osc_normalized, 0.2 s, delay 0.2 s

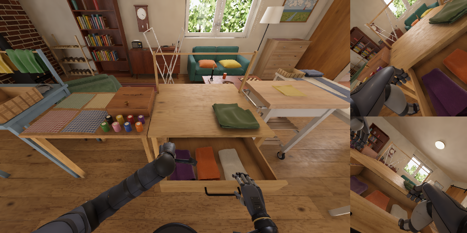R 331 -282 842, 65 0 -76, 76 0 65, 57, tips 15 10 124, 21 83 125, 4 83 125, -12 84 122, -27 85 109. L 458 19 871, 15 0 -99, -99 0 -15, 62, tips 15 -8 125, 21 -85 126, 4 -85 125, -13 -86 122, -28 -88 110. Base. Head 0 41. Camera 135 -1 1437, 75 0 -66, 0 -100 0

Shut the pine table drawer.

[-0.069, 0.044, -0.063, 0.000, -0.029, 0.001, 0.30, -0.003, 0.003, -0.003, 0.000, -0.012, -0.003, 0.000, 0.006, -0.003, 0.000, -0.009, 0.000, 0.000, -0.007, 0.001, -0.034, 0.160, 0.024, -0.001, -0.063, -0.001, -0.30, 0.000, 0.000, 0.000, 0.000, 0.000, 0.000, 0.000, 0.000, 0.000, 0.000, 0.000, 0.000, 0.000, 0.000, 0.000, 0.000, 0.000, 0.000, 0.000, 0.000]
